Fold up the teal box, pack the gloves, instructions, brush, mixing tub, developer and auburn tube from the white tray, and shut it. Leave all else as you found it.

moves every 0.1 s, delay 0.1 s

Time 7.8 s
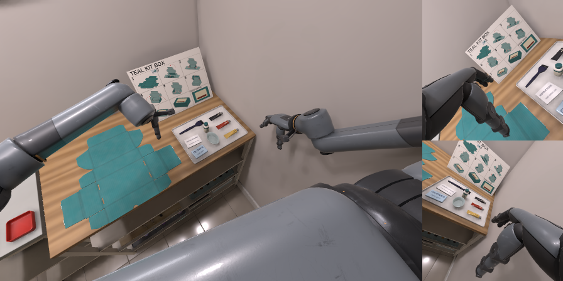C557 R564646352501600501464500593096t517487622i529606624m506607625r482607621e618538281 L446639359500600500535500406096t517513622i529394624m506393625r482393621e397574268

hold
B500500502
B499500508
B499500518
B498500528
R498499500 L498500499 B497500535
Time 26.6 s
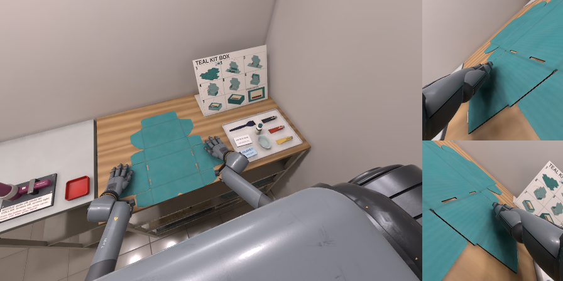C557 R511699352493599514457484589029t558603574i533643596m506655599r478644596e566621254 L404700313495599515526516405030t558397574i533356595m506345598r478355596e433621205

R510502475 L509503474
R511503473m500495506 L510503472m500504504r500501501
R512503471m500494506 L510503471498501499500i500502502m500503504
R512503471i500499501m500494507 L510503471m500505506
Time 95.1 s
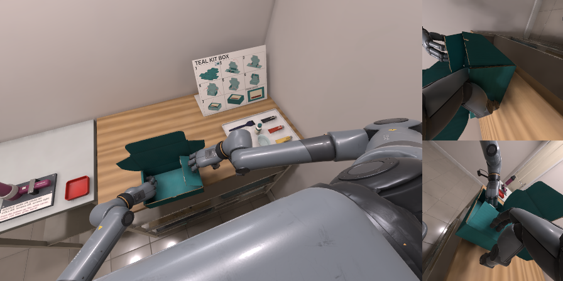C557 R495662323491599512401493490067t517505624i527589625m506589625r484589621e600580301 L432686312476571566405496469004t516466623i524446624m506446624r487446620e410610196

R484514504505488497500
R487518503505491497500t500501500i500500499m500499500r500499500
R492519501504495498500t500503500i500497501
R496519501503498499500t501510500i499492501m500497500r500497500
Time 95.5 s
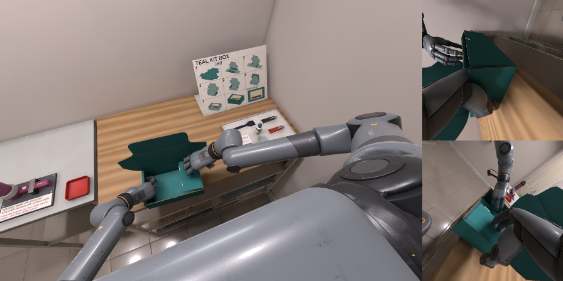C557 R490668324493598518403498475071t517505624i528595624m506589625r484589621e593583307 L432686312475571566405496469004t515466623i524446624m506445624r487445620e411610196

R498520501t501520499i499487501m500494499
R499520501t501522498i499485500m500492499r500496500
R500519501501500499500t501523496i499483500m500491499r501494500
R500518501t499491501i500502500m500499501r500498500
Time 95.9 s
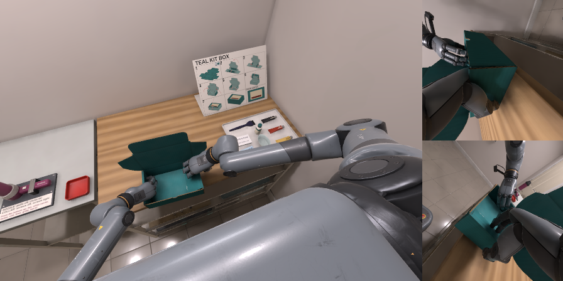C557 R489675324493598520404499472045t518522623i527585625m506583624r484586621e590587306 L432686312475571566405496469004t515466623i524446624m506445624r487445620e411610196

R500516501502500498500i500501500m500500501r500497500
R500513501503500498500t499486502i500498500m500499501r500496500
R499510502504500498500m500497500
R499509502504500498500t500501500i500499500m500499500r500498500
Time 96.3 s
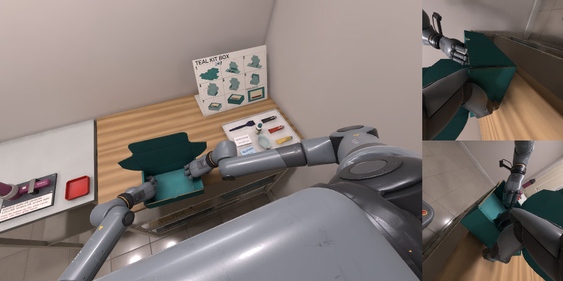C557 R489682324495597523404501472049t517516624i527582625m506580625r484581621e589592304 L432686312475571566405496469004t515466623i524446624m506445624r487445620e411610196

R499507502503500499500t501509499i500497500m500499500r500496500
R499506502503500499500t501518497i499492499m500496499
R499504502503500499500t502526493i499486498m500493498
R500504502t502521494i499486498
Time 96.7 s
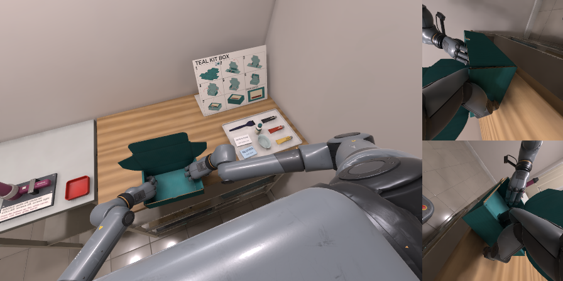C557 R489684325496596528404504472039t517524623i527580625m506578625r485577621e588595301 L432686312476571566405496469004t515466623i524446624m506445624r487445620e411610196

R501503503502500499500t501511497i499487498m500494499
R501503503t499489503i500499500m500501501r500497500
R501503504502500499500t500497502i500495500m500499501r500496500
R501503504t500505499i499492499m500498500
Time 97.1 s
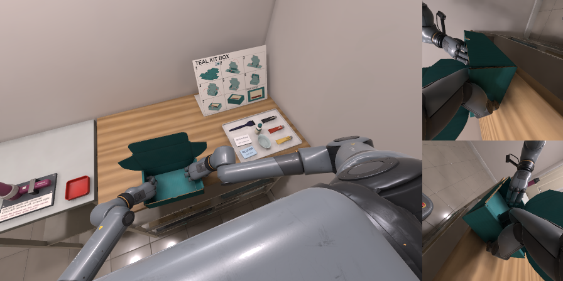C557 R488685325496595530404505472024t518534621i526576624m506575624r485575621e588596300 L432686312475571566405496469004t515466623i524446624m506445624r487445620e411610196

R501503504502501500500t501514496i499488498m500495499
Rt501509497i499490499m500497499
R501502504502500502500t502516493i499484497m500494498
R501501505502500504500t503519492i499482496m500493498
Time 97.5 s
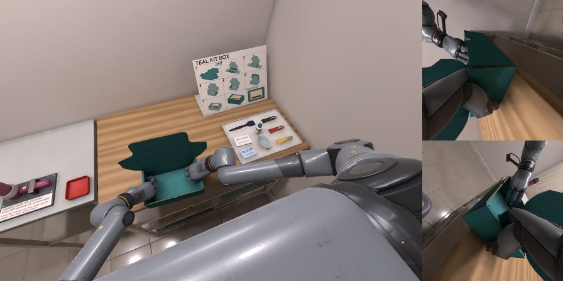C557 R488685325495594532404505473023t517535621i526576624m506574624r485572621e588597299 L432686312475571566405496469004t515466623i524446624m506445624r487445620e411610196

R501500506502500505500t503521492i498480496m500491498r500498500
R500500505502500506500m500491498r500497500
R499500505502500507500m500491498r500497500
R498499504501500506500t504519492i499484496m500492498r500496500
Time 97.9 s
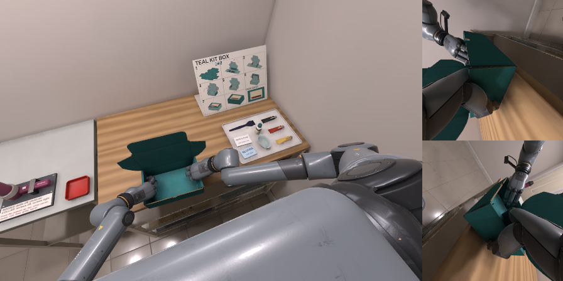C557 R489685326488593535404498472014t517539620i526570624m506570623r485570621e590597296 L432686312475571565405496468004t515466623i524446624m506446624r487445620e411610196

R497498503501500504500t504518492m500493498r500496500
Rt503517493m500494499r500496500
Rr500497500
Rm500495499r500495498
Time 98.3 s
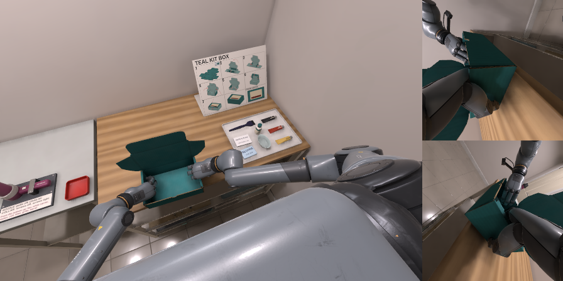C557 R489684327483592536404493472004t517543619i525563623m506565623r486566621e592598294 L431686312475571565405496468004t515466623i524446624m506446624r487446620e410610196

Rt503517492i499490497r500494498
Rt503518492i499488497m500494498
R496499503500501505500t503519492r500496499
R496499504501501508500m500494498
R496499503501501506500r500495498
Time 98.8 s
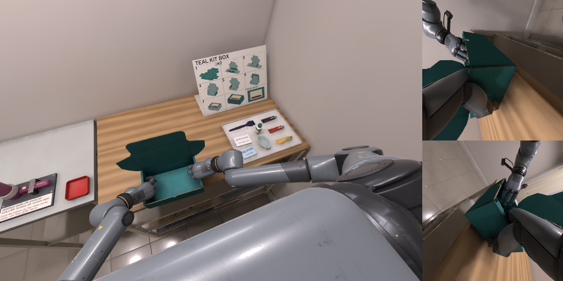C557 R489684327481591536404491472004t517543620i525562623m506564623r486565621e592598293 L431686312475571565405496468004t515466623i524446624m506446624r487446620e411610196

Rt504519491m500493498
R496499503500500502500
hold
L502508499
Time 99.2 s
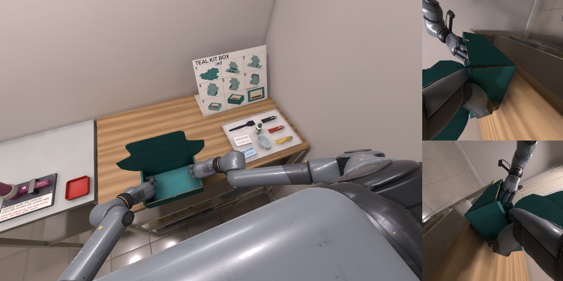C557 R489684327477590537405486473003t517543620i525562624m506564624r486566621e592598292 L431686312475571565405496468004t515467623i524446624m506446624r487446620e411610196

R499501501500500500500
hold
hold
hold
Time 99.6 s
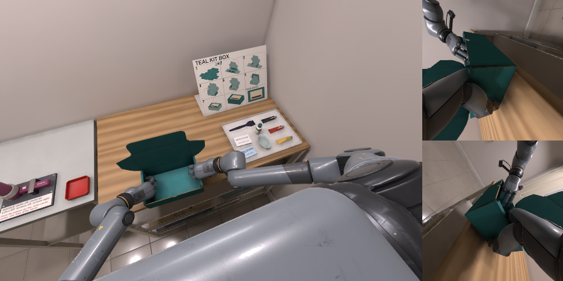C557 R489685327477590537405487472003t517543620i525563624m506564624r486566621e593598293 L431686312475571565405496468004t515467623i524446624m506446624r487446620e411610196

R499501501500500500500
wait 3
R498500501t504517492i499489496
R496499502501501497500t502509497i500495499m500497499r500497499
R494497503504501495500t499500500i500501500m500501500r500501500
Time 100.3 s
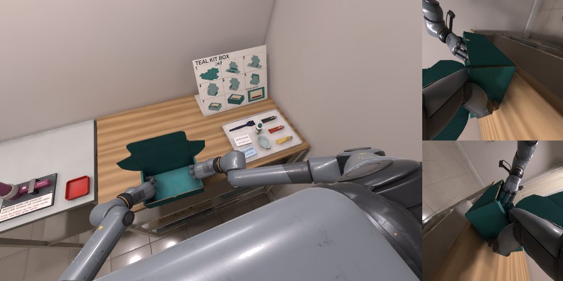C557 R489685327477590537405487472003t517543620i525563624m506564624r486566621e593598293 L431686312475571565405496468004t515467623i524446624m506446624r487446620e411610196

R493497504509501497500t500499500
R494498504513501500500t500501499
R495499504516501502500t500501499r500501500
R496500504518501502500i500501500
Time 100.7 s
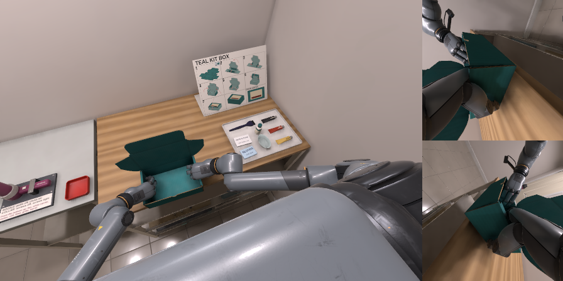C557 R488683328481586547404495472008t517540621i525564624m506565624r486567621e592603285 L431686312475571565405496468004t515467623i524446624m506446624r487446620e411610196

R497500504517501502500t500503499i500499500m500499500r500499500
R497500503514501502500t500504499i500498500m500498500
R498500502508500501500t500505498
R498501501503500500500t500506498
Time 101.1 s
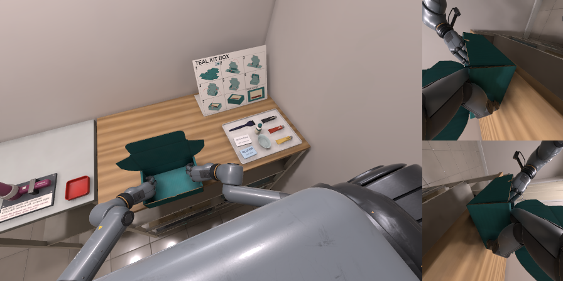C557 R487683330480572566404499472009t517539621i525563624m506564624r486566621e588611268 L431686312475571565405496468004t515467623i524447624m506446624r487446620e411610196

Ri500499500
Rt499494502i500503501m500498501r500497500
Rt500492503m500496501r501494500
Rt500493502m500495500
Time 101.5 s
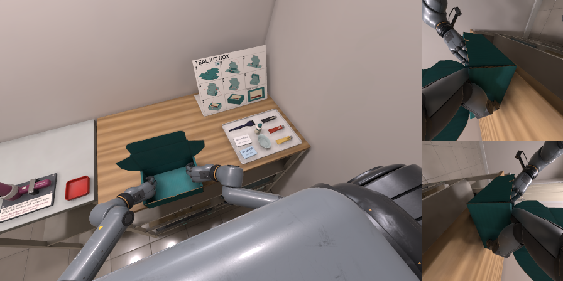C557 R487683330480571568404499472008t517538622i525563624m506563624r486565621e588612266 L431686312475571565405496468004t515467623i524447624m506446624r487446620e411610196

Rt500496501m500494500r501494500
Rm500497500r501494500
Rt500505499i500497499m500499499r500497500
Rt501510497i500495498m500498498r500497499
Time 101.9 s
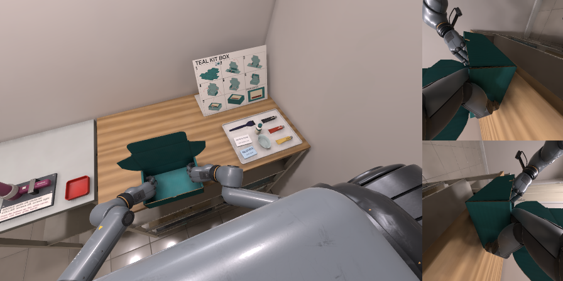C557 R487683330480571568404499472014t517531624i525565625m506559625r486558622e588612266 L432686312475571565405496468004t515467623i524447624m506446624r487446620e411610196

Rt501513496i499493498
Rt501510497
Rt501508498m500497499r500496499
R499501501r500496498
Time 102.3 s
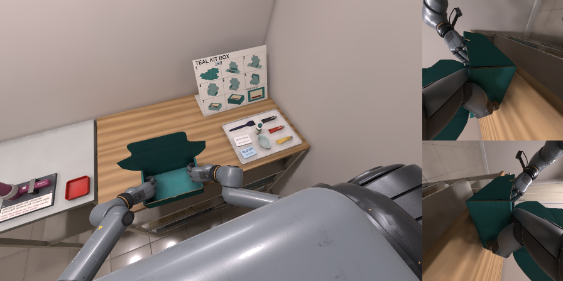C557 R487683330480571568404500472006t517536622i525559623m506559624r486558622e588612265 L432686312475571565405496469004t515467623i524447624m506446624r487446620e411610196

R499504501
R499508501t501508498m500496499
R499510501r500497499
R499513501r500498499
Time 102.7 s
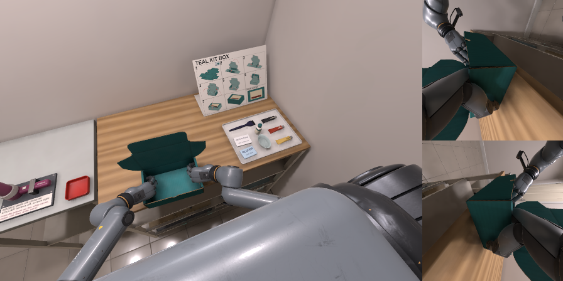C557 R487684330480570568404499472006t516536623i525559623m506558624r487557621e587613265 L432686312475571565405496468004t515467623i524447624m506446624r487446620e411610196

R500515501t502509497i500499500m500498499
R501517502t502510497r500499500
R501517502t503511497
R501518502 L501508499
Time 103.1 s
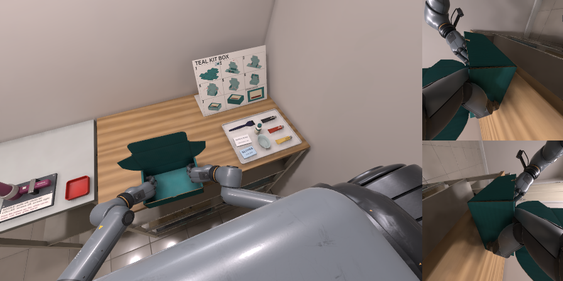C556 R486685331480572567404499473006t514534623i525558623m506557624r487557620e586613267 L431686313475571565405496468004t515467623i524447624m506446624r487446620e411610197

hold
Rr500499499
hold
hold
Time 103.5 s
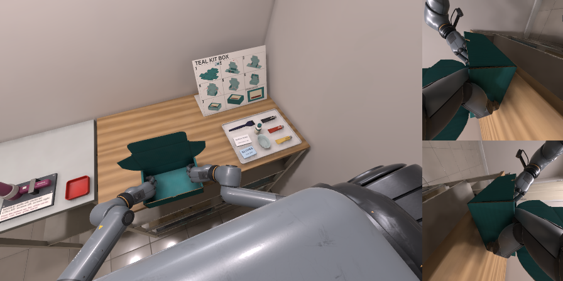C556 R486685331481573565404499473006t514534623i524557623m506556624r487557621e586613269 L431686313475571565405496468004t515467623i524447624m506446624r487446620e410610197

Rt505518494i500496499m500497499
R501515503t506525490i499493497m500495497r500498500 L501507499t505474490m500506497r500501500
R500508502503500501500 L500504500501501500500
R499499502501500501500t506526490i499493498m500494498r500498499 L499499502500501501500
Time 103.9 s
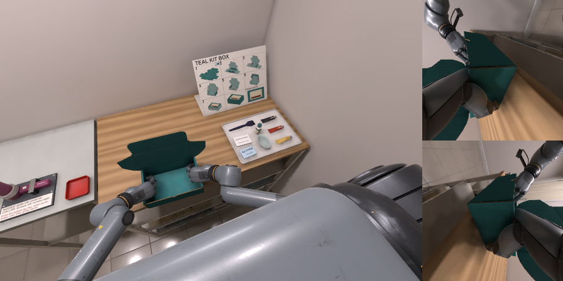C556 R486685330481574565404499473004t514535623i524556622m506556623r487556621e586612269 L431686313475572565405496468004t515467623i524446624m506446624r487445620e411610197

R499493502r500497499 L499493503
R499489504503499502500i499492497 L501488505501500500500t504476491i499512495r500502499
R502490507m500493497 L505491509
R504495513501498501500t505524490 L509496516501499500500
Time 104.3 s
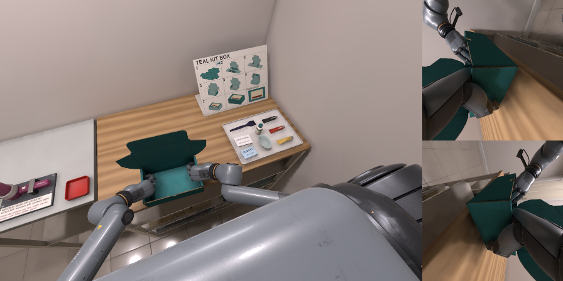C557 R487682331481574565404499473004t514536623i524556623m506556624r487557621e589611268 L432683313474572565405495468004t515466623i524446624m506446624r487445620e413610195

R506498522 L512499526501498500500
R507500529500497501500 L515500534500497499500
R508501532500497501500 L517500538500497499500
R507500532500497501500 L517500536500497500500
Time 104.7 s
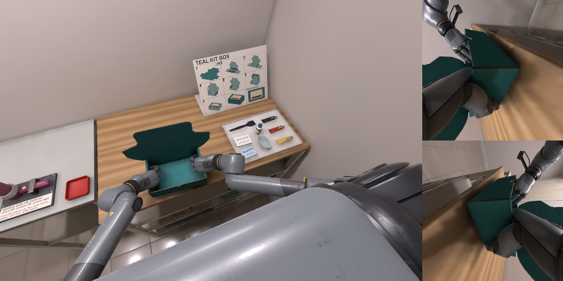C557 R491682342480573565404500471004t514535623i524556623m506555624r487556620e591607278 L436682325473571564406495465004t515467623i524447624m506446624r487445620e417615202

R506498531499496501500 L513500522
R506497529 L508500510500498500500
R506500526500497501500 L508501512
R507503522 L508503518500498500500
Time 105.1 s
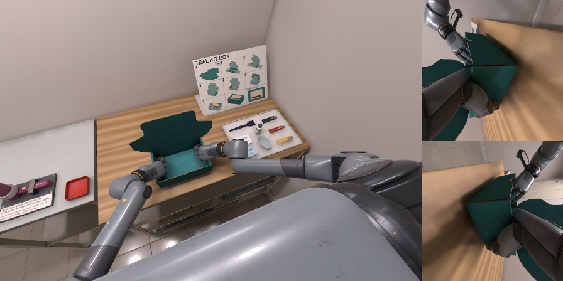C557 R494682355476573564406498467004t514536623i524556623m506556624r487557621e590600292 L440682333471571564407495463004t515466623i524446624m506445624r487445620e423619211

R505507515 L506507515500498500500e514505514
R502510506t504518494i500494498m500495498r500498499 L502510507t503482494i499510496m500505498r500501500e509503508
R500507500t501506498i500498499m500498499r500499500 L501508501t501494498i500503499m500502499
Rt500499500i500501500m500501500r500501500 Lt500501500i500499500m500499500r500499500
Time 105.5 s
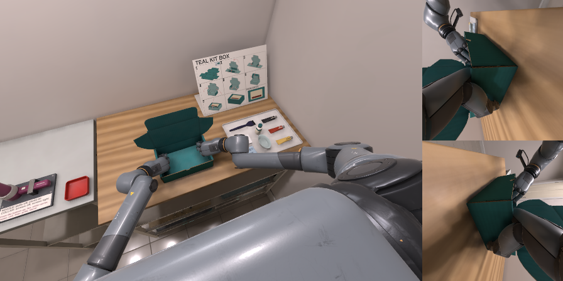C557 R495684360475573564406498466004t514535623i524556623m506556624r487557621e588598297 L442685338470571563408495462004t515466623i524446624m506445624r487445620e428620216

R500502499i500502500m500502500 L500501499t500501500i500498500
R501502500t500499500i500502500m500502500r500502500 Lt500501500i500498500m500498500r500498500
Rt500499499i500503500m500503500r500503500 Lt500501500i500498500m500497500r500497500
Rt500494500i501506501m500507500r499508500 Lt500505500i501493500m500493500r499493500
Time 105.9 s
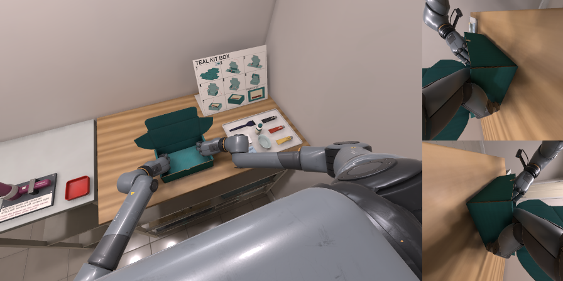C557 R495684360476573563406498466009t514533623i525558623m506558624r486558621e587598298 L442685339470572563408495462009t515469623i524443624m506443624r487444620e428620217

Rt502492500i501508501m500508500r499508500 Lt501508500i501490500m500490500r499491500
Rt502495500 Lt501505500r499492501
Rt502498500i500503501 Lt501501500
Ri500501501
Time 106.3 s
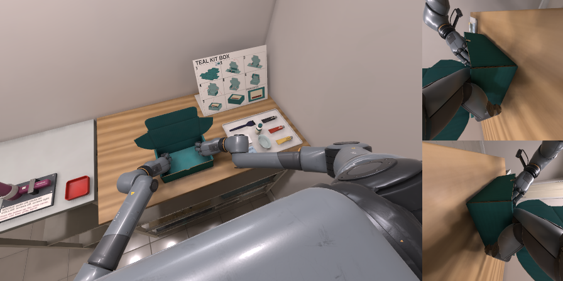C557 R495684361476573563406498466023t515526623i525566624m506566624r486567621e588598298 L442685339470572563408495462025t516475623i525434624m506434624r486434621e428621217

Rt501500501 Lr500499500
hold
Lt500499500
hold
R501501498i500501500m500501500r500501500 L500499499i500499500r500499500
R503495494 L502493495
R506487490t500499500i500502500m500502500r500502500 L503485490t500501500i500499500m500498500r500499500
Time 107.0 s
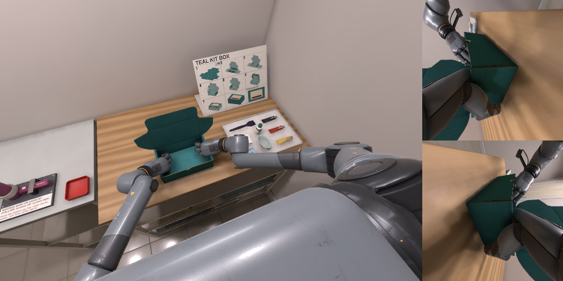C557 R495684360476573563406498466024t517526624i525567625m506567624r486567621e588598297 L443685338470572563408495462024t517473623i525433624m506433624r486432621e428620217

R508477485r500501500 L506476484i500499500r500499500
R510470480t500498500i500502500m500502500r500502500 L507470479t500503500i500498500m500498500r500498500
R515464480 L504465475
R519461481t500498500i500502500m500502500r500502500 L499462474i500498500m500498500r500498500e500494469
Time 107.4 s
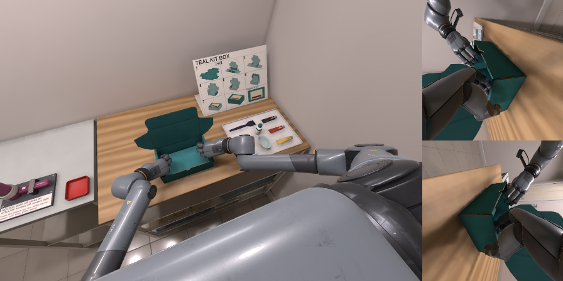C557 R499673353476573564406498466028t516525624i526569625m506569624r485569621e596594293 L445674330470571563408495462028t516475623i526431624m506431624r485431621e429620208

R520464487498502501500 L494463477499498498500t500501500
R519468494496505502500t500498500i500502500r500501500 L490467482498495496500t500502500i500498500m500498500r500498500
R517475501493509502500i500501500r500501500 L486474490497491493500i500499500r500499500
R515480507491512503500i500501500m500501500r500501500 L484480497497488491500i500499500r500499500
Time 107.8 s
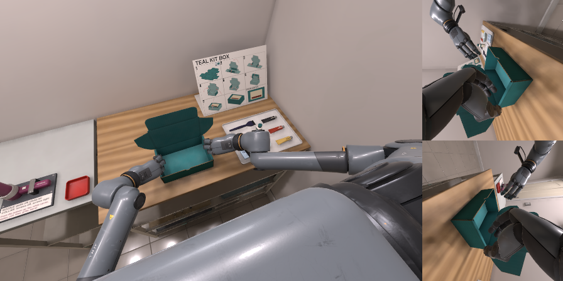C557 R508658348478575562404495471031t516523624i526571625m506571624r485571621e608583289 L441659321470574560410498457032t516477623i526429624m506429624r485429621e428618197

R513485511490514504500 L483484501496486490500
R512488512490514504500t500499500i500501500m500501500r500501500 L483487502495486490500i500499500m500499500r500499500
R511489513490514504500 L484488503496486489500
R510489513490514504500t500498500i500501500m500501500r500501500 L484488503496486489500t500501500i500499500r500499500e514505509
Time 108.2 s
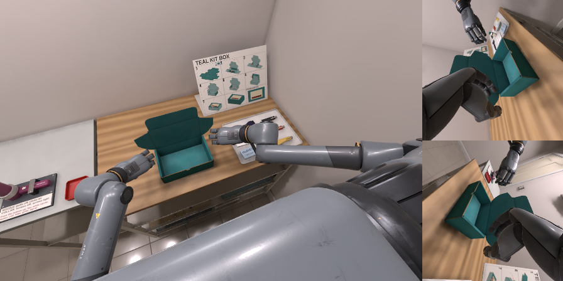C557 R514652352485583554401487492033t516522624i526572625m506572624r485572621e611577286 L434652321471582549421508439033t516478623i526428624m506428624r485428621e432619196

R511490512490514503500 L483488503496486490500e513505511
R511490512490514503500i500501500m500501500r500501500 L484488503496487490500t500502500i500499500m500499500r500499500e510504511
R511489512490514504500 L484489502496487490500e507504512
R511489512490514504500m500501500r500501500 L483489502495486490500i500499500r500499500e501503511
